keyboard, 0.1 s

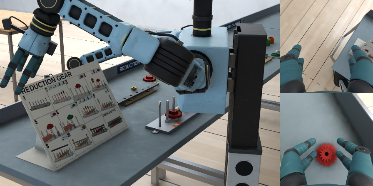R -394 685 1719, -52 77 -38, -58 0 81, 47, tips 19 -32 131, 19 32 131, -19 32 131, -19 -32 131. L -301 331 1047, -47 88 2, 3 0 100, 112, tips 19 66 131, 19 -66 131, -19 -66 131, -19 66 131. Base. Camera 733, 0 34 94, 100 0 0

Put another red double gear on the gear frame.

R> f1 x1
